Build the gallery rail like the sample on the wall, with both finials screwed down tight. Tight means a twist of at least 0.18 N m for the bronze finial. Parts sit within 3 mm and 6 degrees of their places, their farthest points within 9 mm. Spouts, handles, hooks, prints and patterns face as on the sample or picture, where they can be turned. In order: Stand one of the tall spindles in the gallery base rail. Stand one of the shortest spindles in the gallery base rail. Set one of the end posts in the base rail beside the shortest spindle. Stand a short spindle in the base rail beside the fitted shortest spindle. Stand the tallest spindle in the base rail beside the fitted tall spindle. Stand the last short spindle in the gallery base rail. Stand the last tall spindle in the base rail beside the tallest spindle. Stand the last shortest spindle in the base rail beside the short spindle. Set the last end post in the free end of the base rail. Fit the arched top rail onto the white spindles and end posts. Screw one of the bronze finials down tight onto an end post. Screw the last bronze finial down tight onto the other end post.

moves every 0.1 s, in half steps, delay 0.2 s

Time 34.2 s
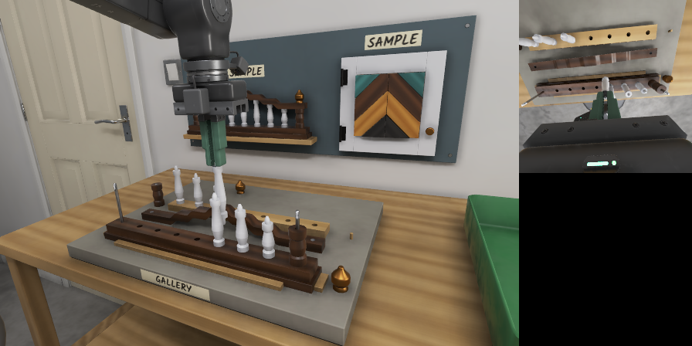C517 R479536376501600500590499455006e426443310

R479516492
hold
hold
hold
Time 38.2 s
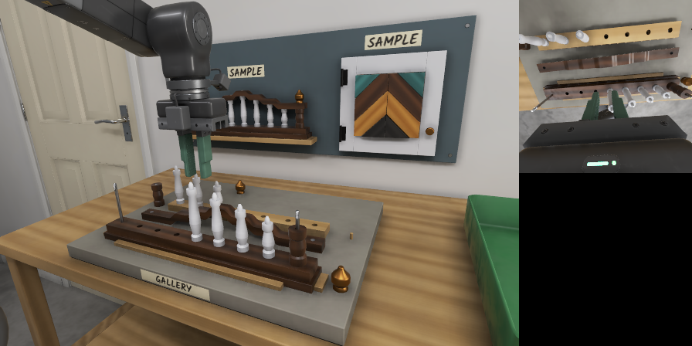C517 R472542385499600500590501456022e427444315

R470520598
R472524592
R475528580
R485530548
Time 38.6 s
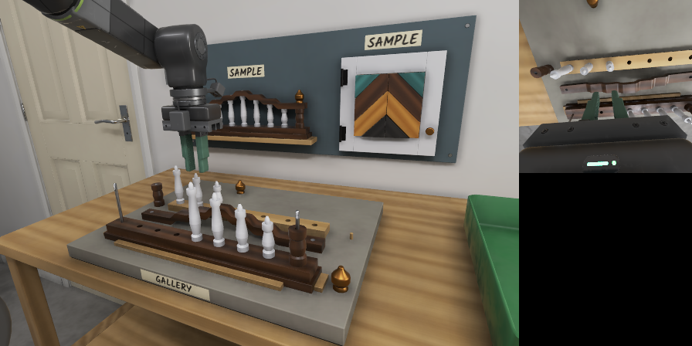C517 R466546407500600500590500456022e430448332

R493530517
R498518499
hold
hold
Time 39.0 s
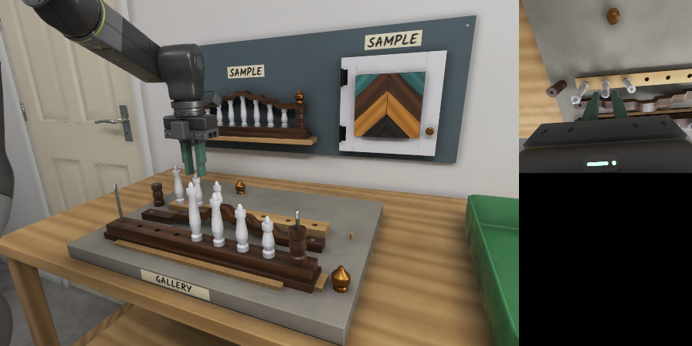C517 R463553419500600500590500456022e431451343

hold
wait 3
R499498496
hold
hold
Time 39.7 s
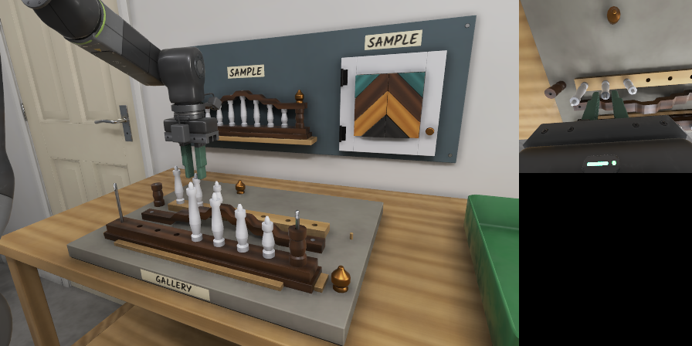C517 R463554419499600500590501456022e431452343

hold
R498498499500500500478
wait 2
R501500498
hold
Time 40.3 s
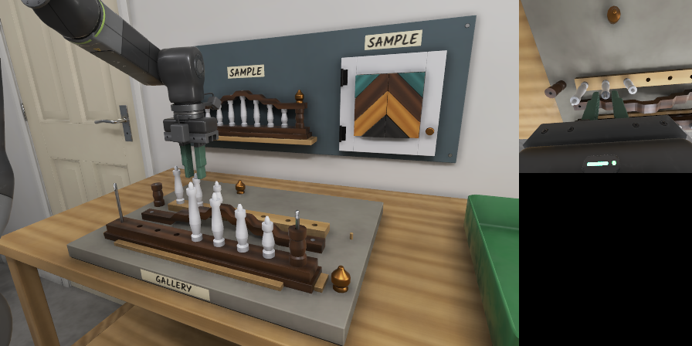C517 R463553419499600500590501456019e431451343

hold
R499492498
R499478498
R495464488
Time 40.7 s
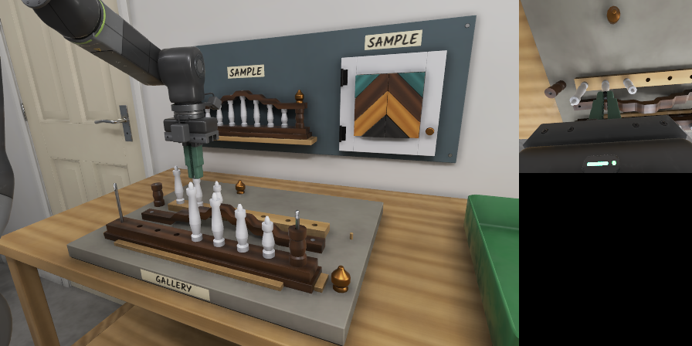C517 R463553419499600500590501456006e431451343

R487458471
R477464448
R471478427
R467488412
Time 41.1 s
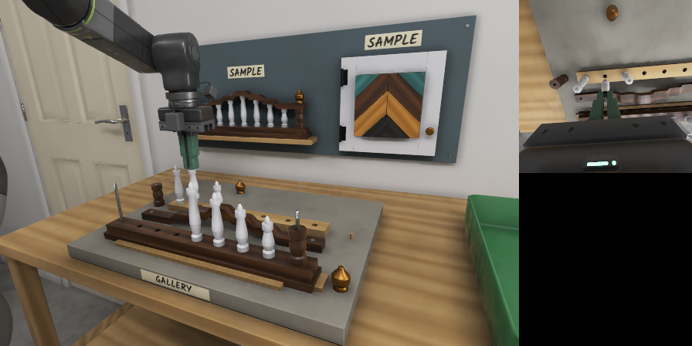C517 R461546415500600500590501456006e429449338

R468492408
R470494408
R471496413498500499500
R476500429
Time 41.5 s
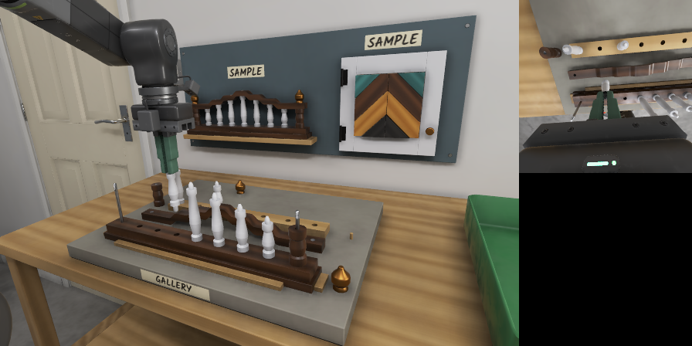C517 R454544396500600501590501456006e425445320

R485508456
R493512481
hold
hold
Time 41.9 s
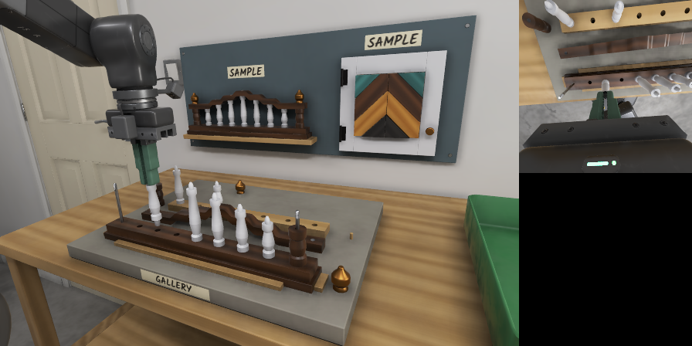C517 R450545383500600500590500456006e423443306

hold
R501500498
hold
R500504500
R500508500
R500512500
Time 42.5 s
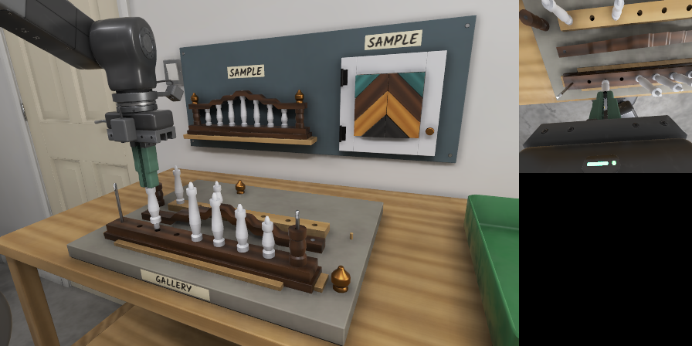C517 R450545383500600500590500456006e422443306

R500516500
R500520500
R500524500
R500526500
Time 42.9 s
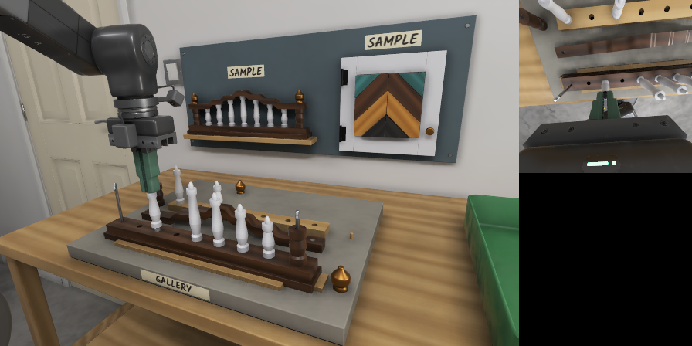C517 R450548383500600500590500456006e423443308

R500522500
hold
hold
R501518498
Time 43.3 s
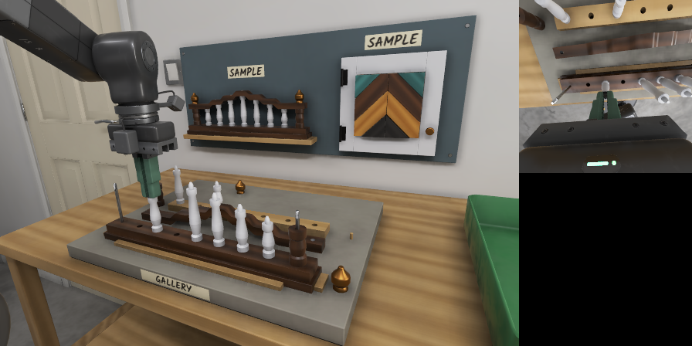C517 R450550383500600500590500456006e423443309

hold
R501512498
R501502498
R501496498498500499516
hold
R500496500500500500500
hold
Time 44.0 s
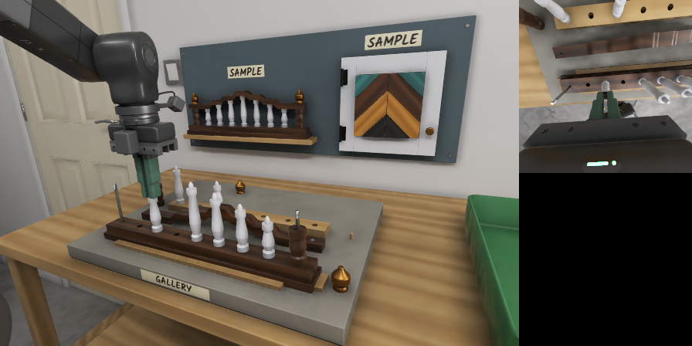C517 R450550383500600500590500456006e423443309

hold
hold
R503496505
R508488517
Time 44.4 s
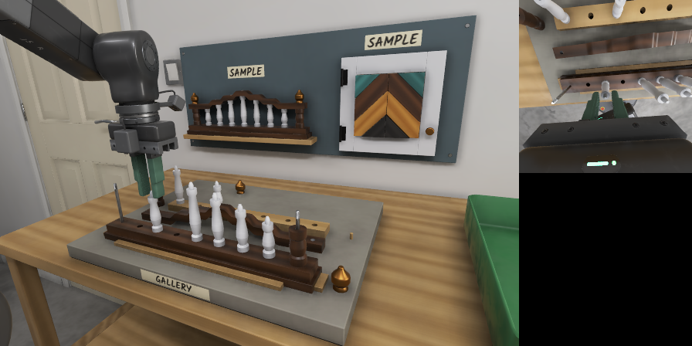C517 R450550383500600500590500456022e423443309

R510486538
R509486565
R500490583
R487492590
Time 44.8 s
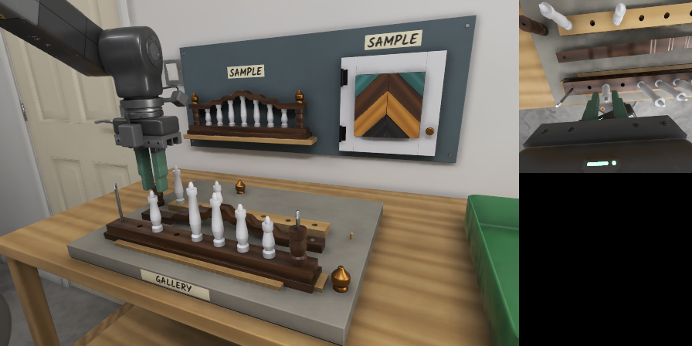C517 R452548387500600500590500456022e423443312

R480494592
R480496592
R490500589
R506508581
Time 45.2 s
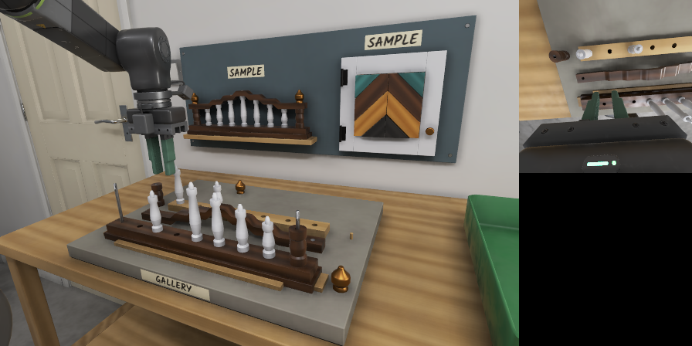C517 R450546406500600499590500456022e425446328

R514516560
R511522528
R503518505
R501508498
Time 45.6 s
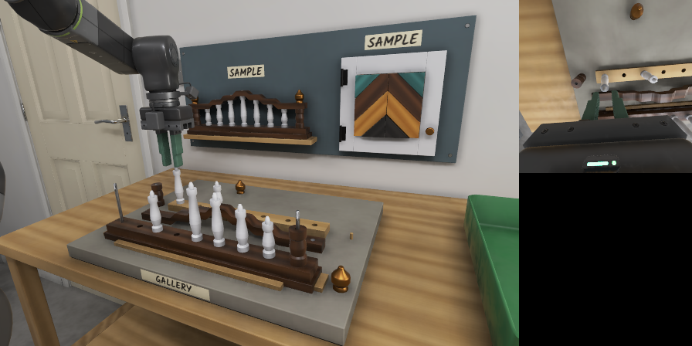C517 R450548424500600499590500456022e426451343

hold
hold
hold
R499500498500500500478
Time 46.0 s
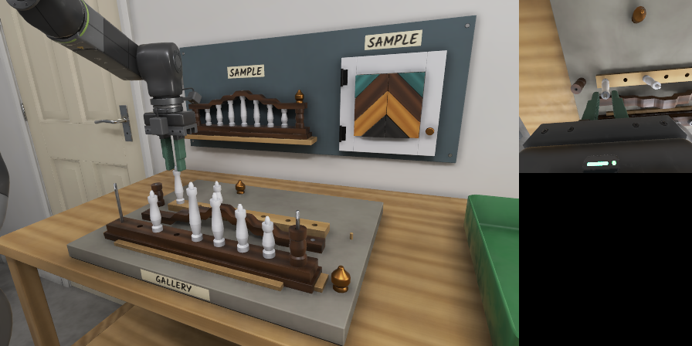C517 R451550425500600500590500456022e426452345

hold
hold
hold
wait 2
R501490498
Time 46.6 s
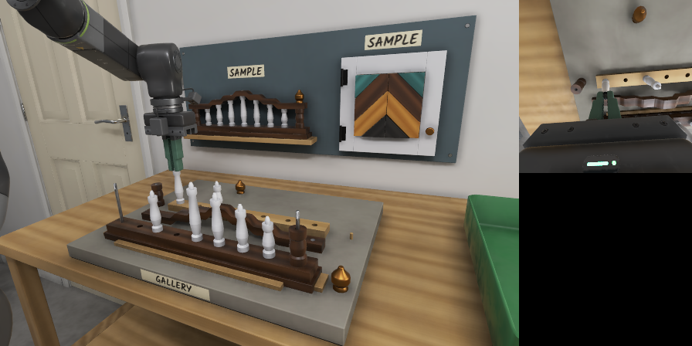C517 R450550425500600500590500456006e426452345

R501476498
R502466486
R506462464
R512468441
R516480419
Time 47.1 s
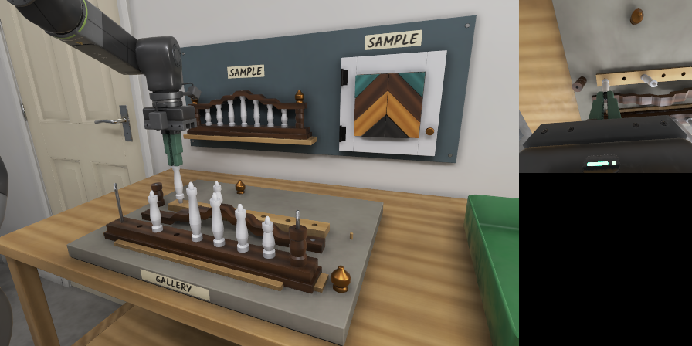C517 R451546424500600500590500456006e426451343

R518486407
R519488403
R519488403
R519488403
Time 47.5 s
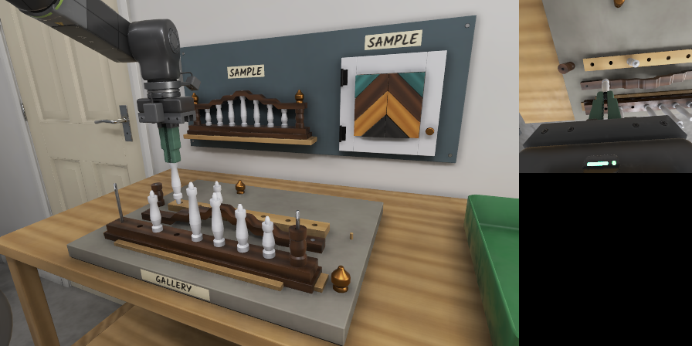C517 R454541408500600500590500456006e426446328

R518490405
R519492410
R515502432
R506518462
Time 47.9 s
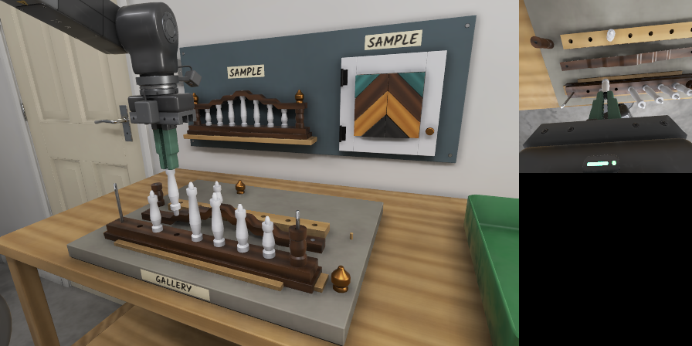C517 R458539387500600500590500456006e424443310

R501522488
R501510498
hold
hold
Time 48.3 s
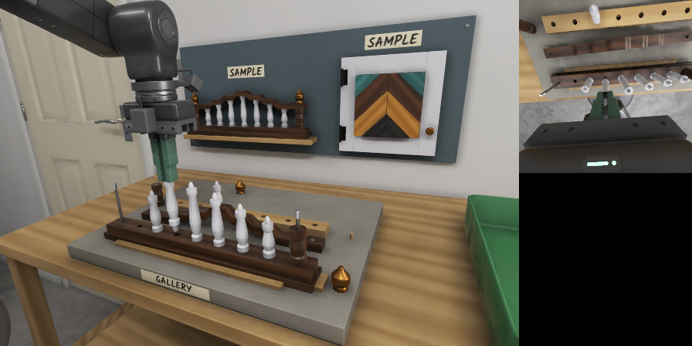C517 R460542378500600500590500456006e422443304

hold
hold
hold
R499502502
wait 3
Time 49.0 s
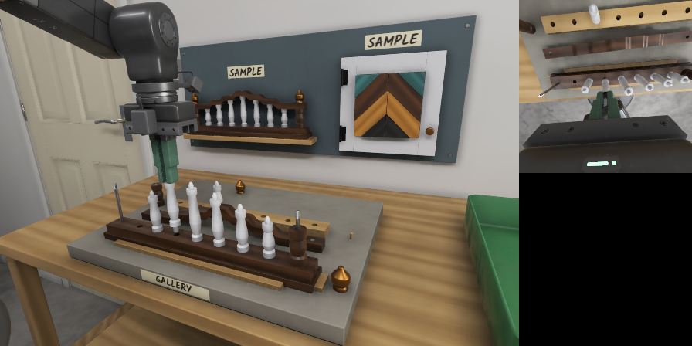C517 R461542378500600500590500456006e422443304

R498502499
R498504499
R500510500
R500514500
R500520500
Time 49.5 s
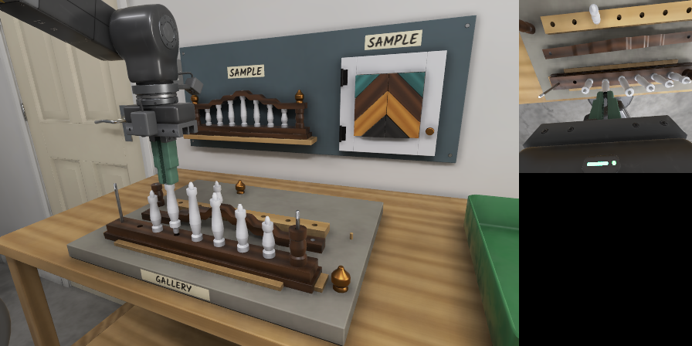C517 R460543378500600500590500456006e423443304

R500522500
R500524500
R500524500
R498518499
